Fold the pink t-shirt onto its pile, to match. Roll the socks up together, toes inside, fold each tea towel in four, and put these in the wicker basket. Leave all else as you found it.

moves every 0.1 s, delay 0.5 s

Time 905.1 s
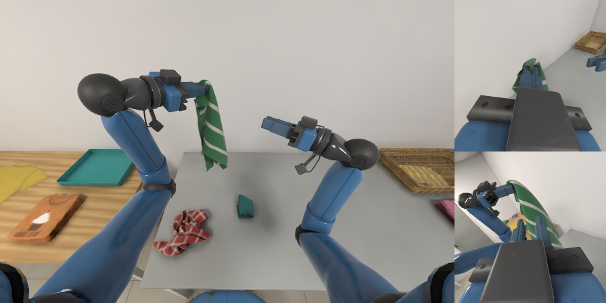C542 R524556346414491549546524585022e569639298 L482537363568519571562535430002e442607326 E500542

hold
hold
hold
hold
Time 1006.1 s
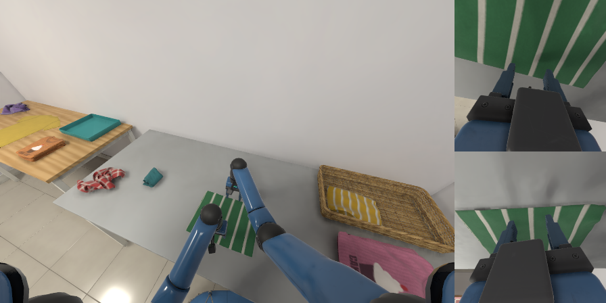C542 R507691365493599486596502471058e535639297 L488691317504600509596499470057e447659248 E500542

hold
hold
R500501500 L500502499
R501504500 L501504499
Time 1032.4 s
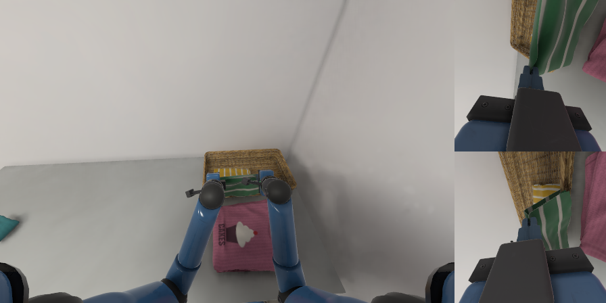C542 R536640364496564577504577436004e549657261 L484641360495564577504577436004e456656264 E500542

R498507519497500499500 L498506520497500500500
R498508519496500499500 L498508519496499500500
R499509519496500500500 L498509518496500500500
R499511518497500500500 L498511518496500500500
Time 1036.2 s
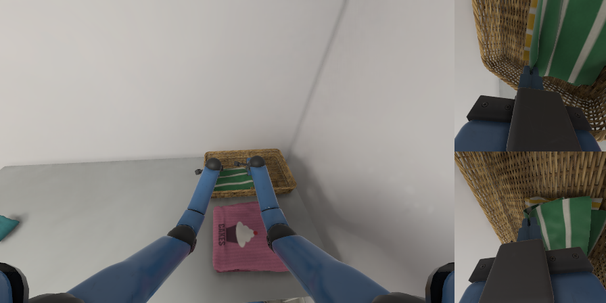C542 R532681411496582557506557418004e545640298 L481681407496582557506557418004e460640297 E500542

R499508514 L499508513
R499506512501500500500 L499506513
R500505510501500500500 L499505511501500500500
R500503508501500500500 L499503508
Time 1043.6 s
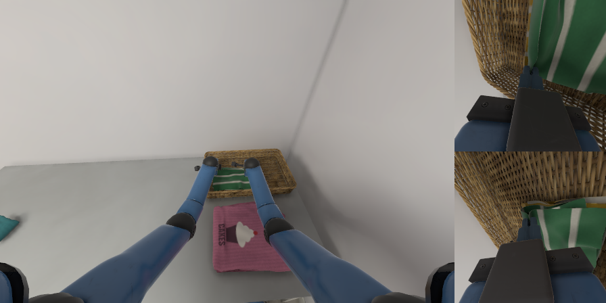C542 R531688414502582557497557418004e543637301 L480687416502582557496557418004e459634305 E500542

hold
hold
R500498498 L500497498
R501495496 L501495496
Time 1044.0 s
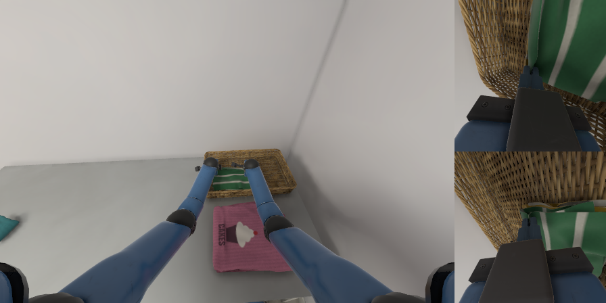C542 R531689416502581559497559419004e542636302 L480689418503581558496559419004e459632306 E500542

R501491493 L502491493
R502489490 L502488490
R502487487499501500500 L502486488
R502484486 L502483487
R502484486499500500500 L502483487499500500500
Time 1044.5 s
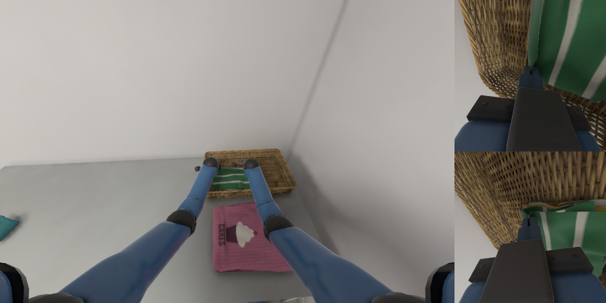C542 R531689415502581559497559419004e543637301 L480688417503581558496559419004e459633305 E500542

R502484487499500500500 L502483486
R502484486 L502482486
R501484486499500500500 L501483486499500500500
R501484486498500500500 L501483487498500500500
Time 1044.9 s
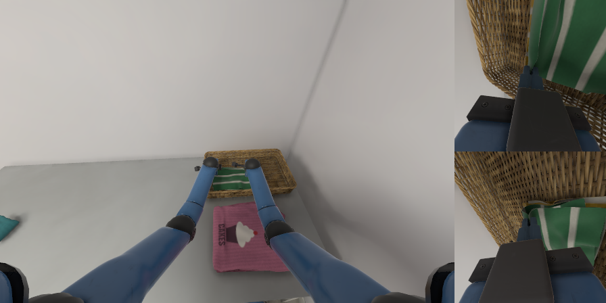C542 R532682410503581558496558419004e543641297 L481682412503581559496559419004e459638300 E500542

R501484487 L501483487
R501485487499500500500 L501483487499500501500
R501485486498500500500 L501483487499500501500
R501485486 L501483486498500500500
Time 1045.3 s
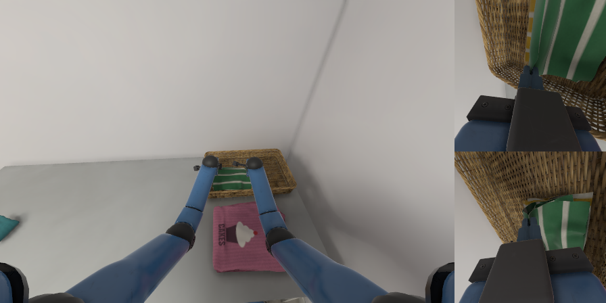C542 R532676404503582558496558418004e544644293 L481675407503582558496558419004e459641296 E500542

R501486485499500500500 L501484485
R501487484 L501485484499500500500
R501487483498500500500 L501486483499500500500
R501488482 L501486482
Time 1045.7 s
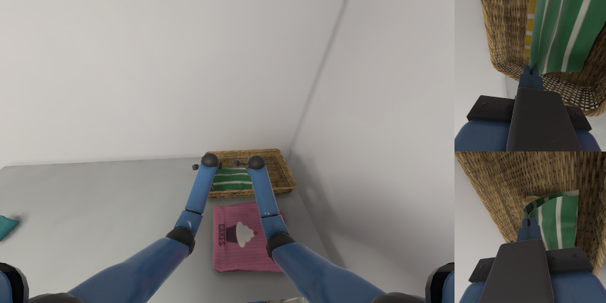C542 R533669398502583556496556417004e544645290 L482668401502583556496556418004e459642294 E500542

R501490482 L501488482499500501500
R502492483 L501490483
R501493486499501500500 L502492486499500500500
R501496490 L501495490
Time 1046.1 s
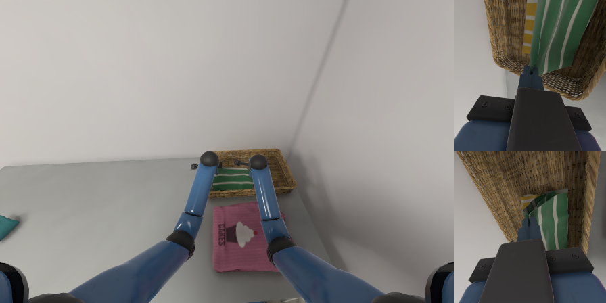C542 R533663392502584555496555416004e544647287 L482661394503584555496555417004e459644291 E500542

R500497493 L500497493
hold
R500499499
hold
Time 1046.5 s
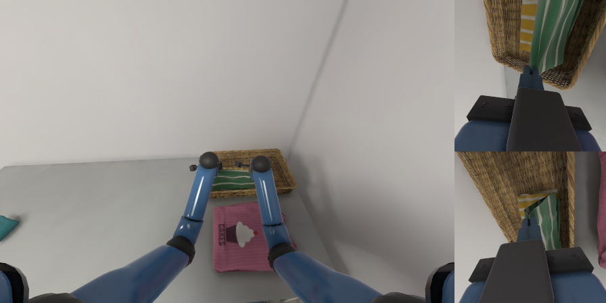C542 R534659384502584554496554416004e545649284 L483656387502584554496554416004e459646289 E500542

hold
hold
hold
hold
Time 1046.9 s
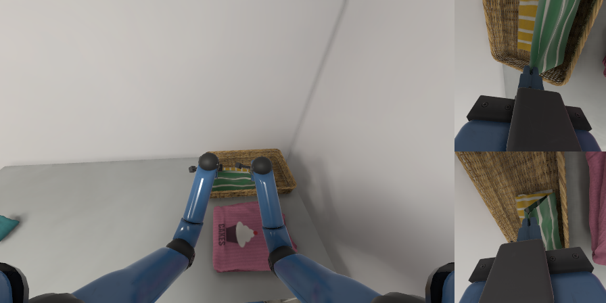C542 R534658382503585553495553415004e545649283 L483655384502584554496554416004e459646288 E500542

hold
hold
hold
hold
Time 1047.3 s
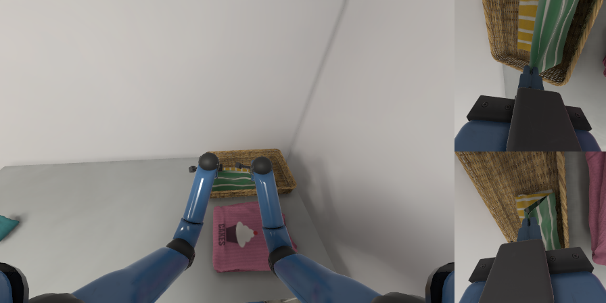C542 R534658382503585553495553415004e545649283 L483655384502584554496554416004e459646288 E500542

hold
hold
hold
hold
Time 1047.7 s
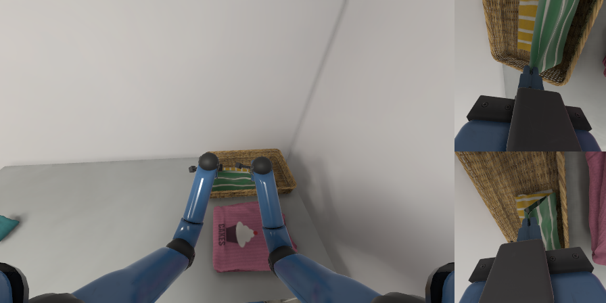C542 R534658382503585553495553415004e545649283 L483655384502584554496554416004e459646288 E500542

hold
hold
hold
hold
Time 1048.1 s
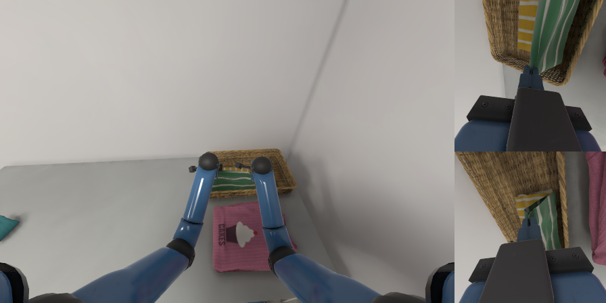C542 R534658382503585553495553415004e545649283 L483655384502584554496554416004e459646288 E500542

hold
R500501500500499500500 L500501498
R500502500 L500504497
R500504500500499500500 L499507497499499500500
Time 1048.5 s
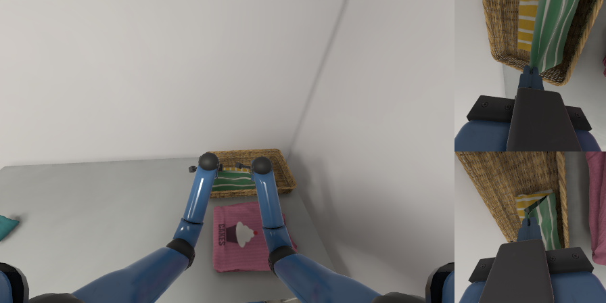C542 R534658382503585553495553415004e545649283 L483655384502584554496554416004e459646288 E500542

R499506501500498500500 L499509497499498500500
R499507504500498500500 L498511501
R499507508500498500500 L498511505500499500500
R499506513 L498508510
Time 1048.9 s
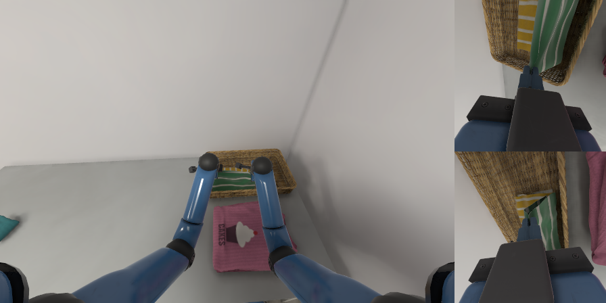C542 R534659382502585553496553415004e545649283 L483656383502585553496553416004e459647287 E500542

R499504515 L499505515500499500500
R499504515 L499505516
R499505514 L499505516
R499506514501500500500 L499507514501501500500
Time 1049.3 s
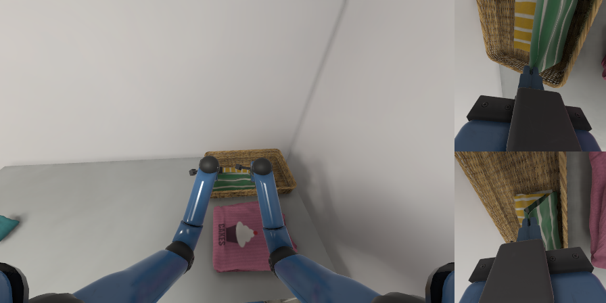C542 R533662384501585553499553415004e545649283 L482660384501585553498553415004e459647286 E500542

R499508513 L499508513
R499509512501501500500 L499510513
R499510512 L499510513
R499511512501500500500 L499510512501500500500
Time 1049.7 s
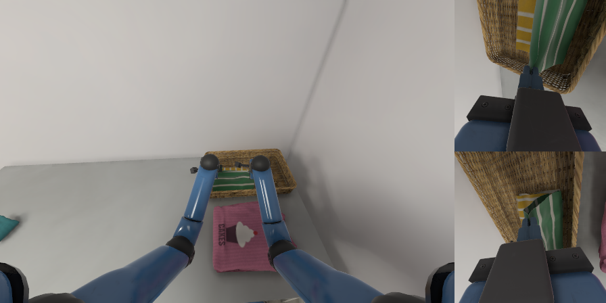C542 R533664391500585553499553415004e545647287 L482663392501585553499553415004e459645290 E500542

R500510512 L499510512
R500510511501500500500 L499511512501501500500
R499511511 L499511511
R499512510 L499511510501500500500
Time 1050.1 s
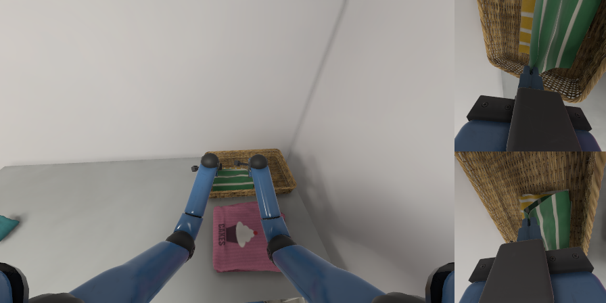C542 R532669397501584554498554416004e544645290 L481668398501585553498553415004e459643293 E500542

R499512510501500500500 L499512510
R499512511 L499512510
R500513510 L499511511501500500500
R500512510501501500500 L499511511
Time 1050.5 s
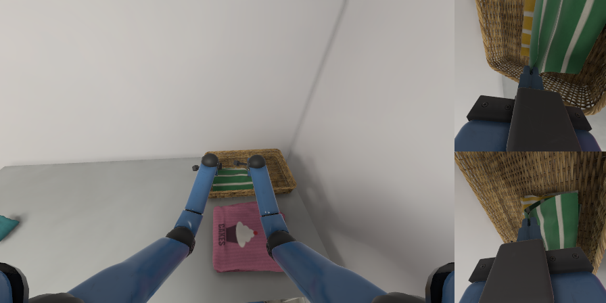C542 R532673401501584554498554416004e544644293 L481672402502584554498554416004e459641296 E500542

R499512511 L499512511
R499511511501500500500 L499512511501500500500
R499511510 L499512511
R499511510501500500500 L499512511501501500500
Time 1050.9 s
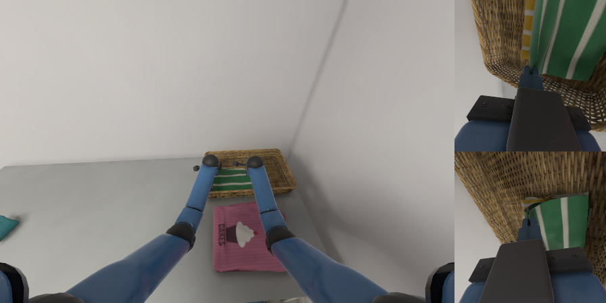C542 R532680407501583555498555417004e544642296 L481678408502583555498555417004e459639298 E500542

R499510510502501500500 L499510511
R500508509 L499509509502501500500
R499506506501501500500 L499507508
R500504504 L499506506501501500500
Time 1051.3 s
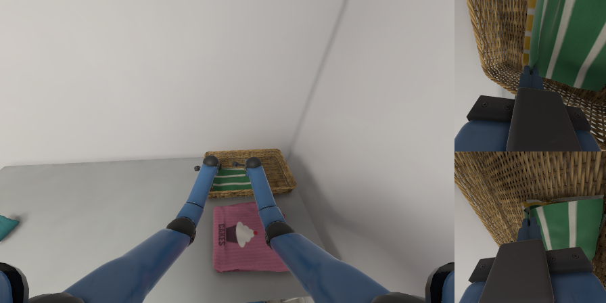C542 R531684411501583556498556417004e543639299 L480683412502583556498556417004e459636302 E500542

R500502503502500500500 L500503504501501500500
L500501502
R500500500
hold
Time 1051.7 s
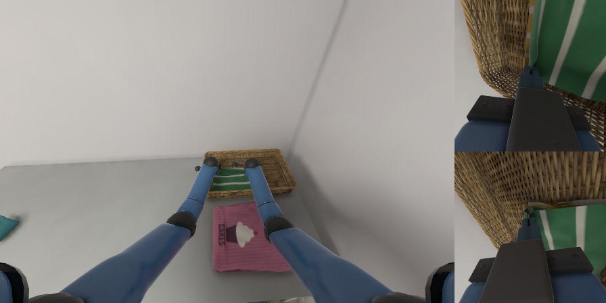C542 R531689415502582558497558418004e543636302 L480688417503582558497558418004e460633305 E500542

hold
R499500499500502499500 L499500502501501500500
R499500499500504499500 L499500505501503500500
R499500499500504500500 L499500506500503501500
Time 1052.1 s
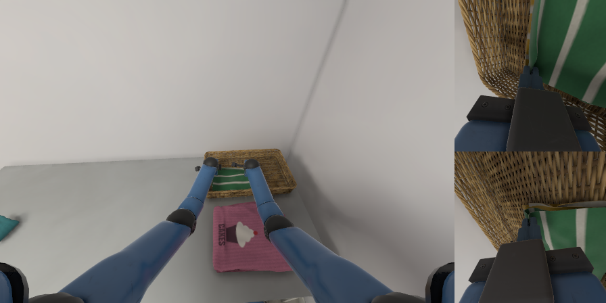C542 R531689416502581559497559419004e543636302 L480689418503581558496558419004e459632306 E500542

R499500499500504500500 L499501506500503501500
hold
hold
hold
hold
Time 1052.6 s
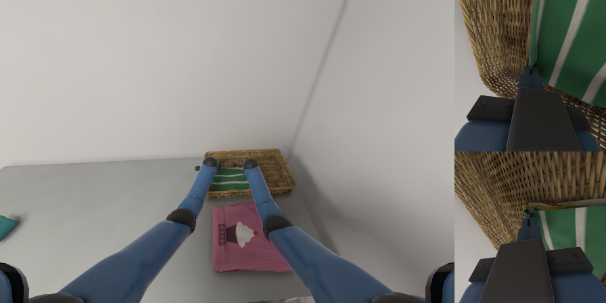C542 R531689416505581559494559419004e542636303 L480689420504581559494559419004e459631308 E500542

R500499500499500500519 L500499500500500500518
R500498501499500501500 L500498501
R500497502 L500498502500501499500
R500497502 L500498502
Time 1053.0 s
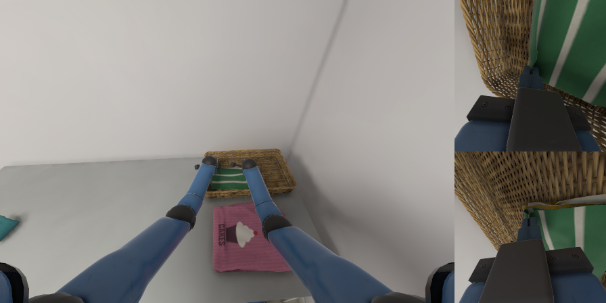C542 R530689415506581559492559420004e541636303 L480689420505581559492559420004e459630309 E500542

R500497503 L500497503
R500496505 L500496505
R499496507501500500500 L500495507501500500500
R499496508502500500500 L499495508502500500500
R499495509503500500500 L499495509503500500500
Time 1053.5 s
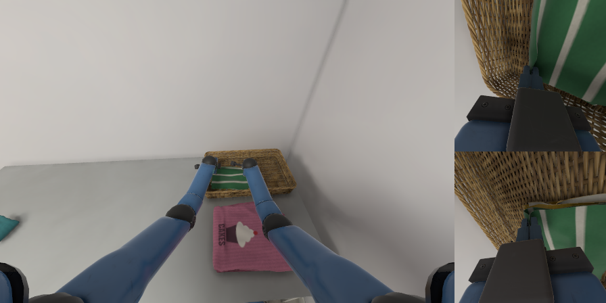C542 R530689416506581558492558419023e541635304 L479689421506581558492559420016e459629309 E500542

R499493509503500499500 L499494510503500500500
R499491508 L499491508502500500500
R500489507502500500500 L499489506502500500500
R500485504503500500500 L500484504503500500500
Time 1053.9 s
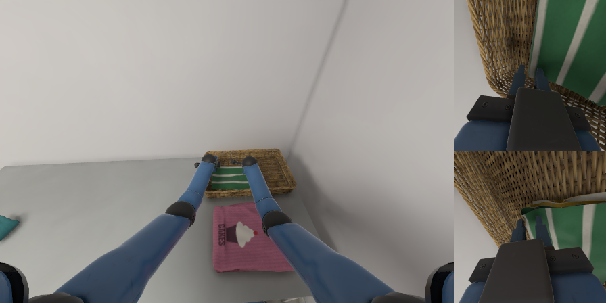C542 R530687419506581559492559420023e541633306 L480687424507580559492560420022e459626312 E500542

R500480500 L500480500
R500476496501500500500 L501476496
R500473492 L501474493
R501472488 L501472489
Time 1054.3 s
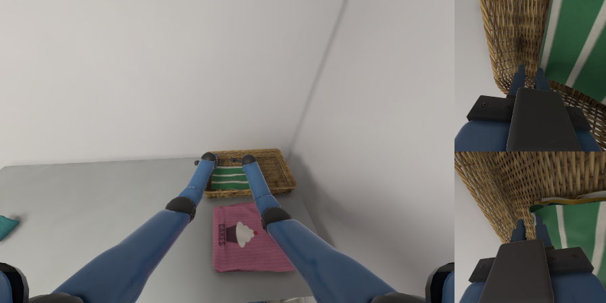C542 R530684422506579561492562422023e541631308 L479684427507578562492563422022e459624314 E500542

R501471486 L501471485
R501473482 L502472482
R501475481 L502475480
R501480482 L501480481
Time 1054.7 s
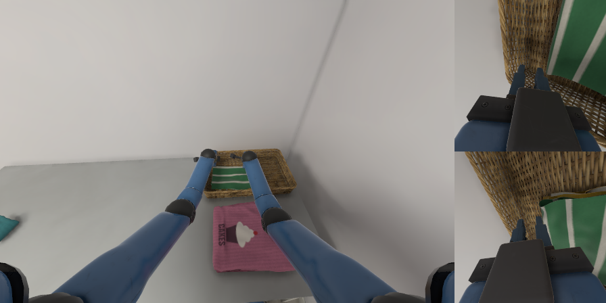C542 R530675422506577563492564423023e541633305 L479675427507577564492564424022e459628311 E500542

R501485484 L501485484
R501491488 L501491489
R501494492 L501495493
L500498496
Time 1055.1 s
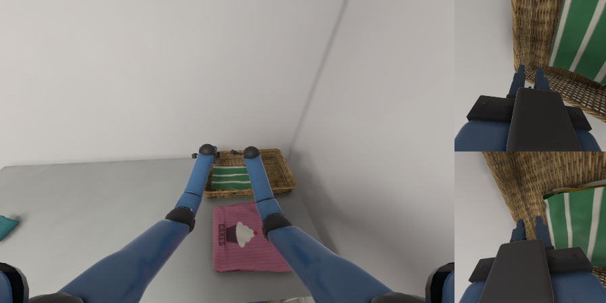C542 R531662414506577564492564424023e541637301 L480661419507577564492564424022e458633305 E500542

hold
L500499500
hold
hold
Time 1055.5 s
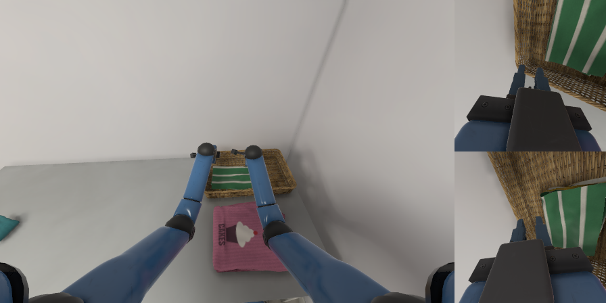C542 R531657409506577564492564424023e542640298 L480657414507577564492564424022e458636302 E500542

hold
hold
B500503500
B500507500
B499510500
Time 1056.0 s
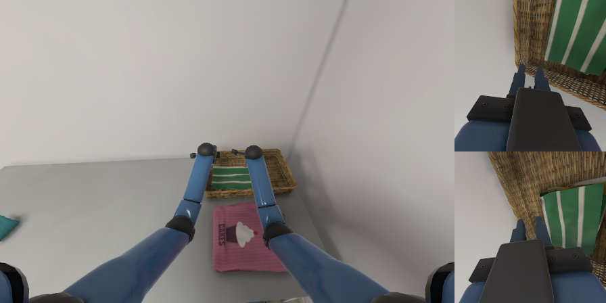C542 R531657409506577563492564423023e542640298 L480657413507577564492564424022e458636302 E500542

B499513501
R499499499 B499517501
B499521501
B498524501
B498527501
B498530501
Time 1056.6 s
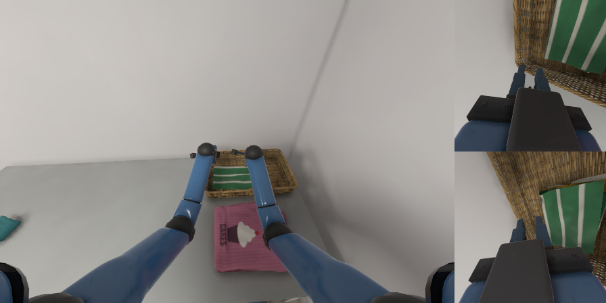C542 R531657408506577563492564423023e541640298 L480657413506577564492564424022e458636302 E500542

B498533501
B498536501
B497539502
B497541502
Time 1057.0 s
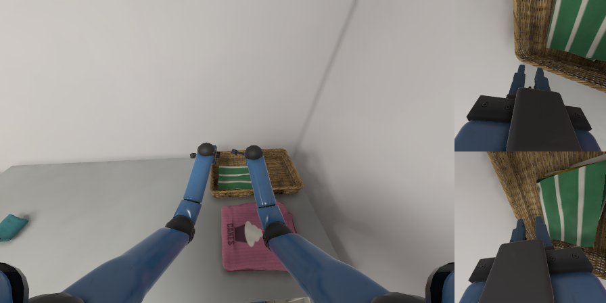C542 R531657408506577563492564423023e541640298 L480657413506577564492564424022e458636302 E500542

B497544502
B497547502
B497550502
B497552502
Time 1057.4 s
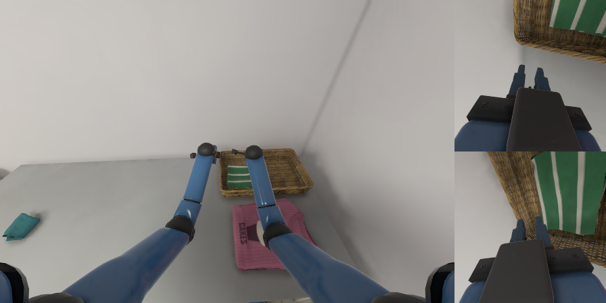C542 R531657408506577563492564423023e541640298 L480657413506577564492564424022e458636302 E500542

B496554502
B496556502
B496558503
B496560503
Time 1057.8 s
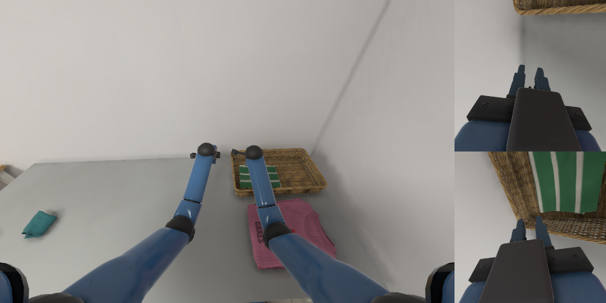C542 R531657408506577563492564423023e541640298 L480657413506577564492564424022e458636302 E500542

B496561502
B496563502
B496564503
B496565503
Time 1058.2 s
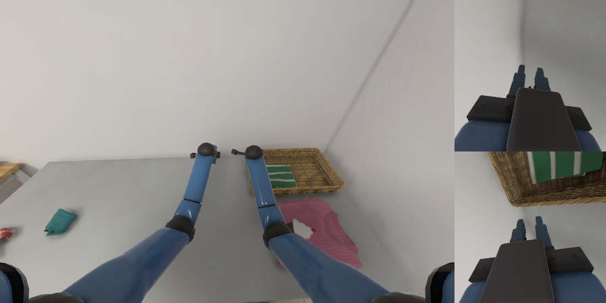C542 R531657408506577563492564423023e538640298 L480657413506577564492564424022e455636302 E500542

B496566503
B495567503
B495568503
B495568503
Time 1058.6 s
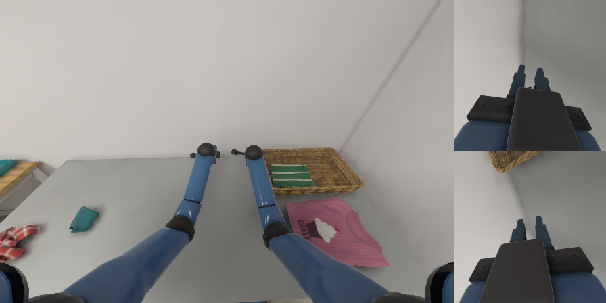C542 R531657408506577563492564423023e538640298 L480657413506577564492564424022e455636302 E500542

B496568502
B496568502
B496569503
B495568503
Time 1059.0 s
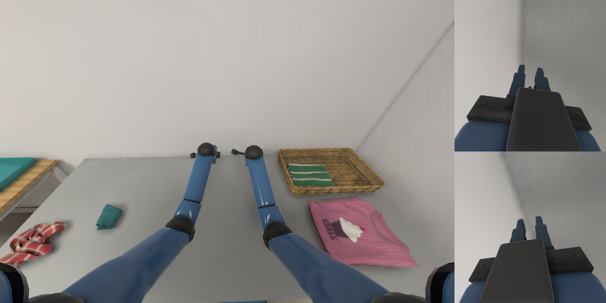C542 R531657408506577563492564423023e538640297 L480657413506577564492564424022e454636302 E500542

B495568503
B495567503
B496566503
B496565503
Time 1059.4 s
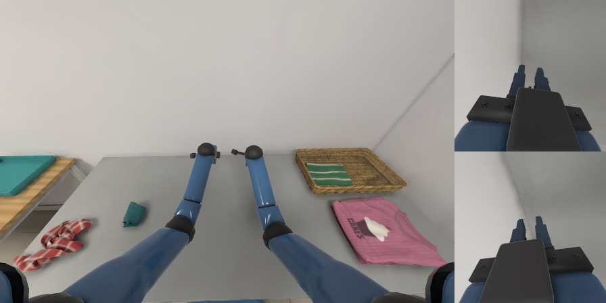C542 R531657408506577563492564423023e538640298 L480657413507577564492564424022e455636302 E500542

B496564503
B496563502
B496562502
B496560502
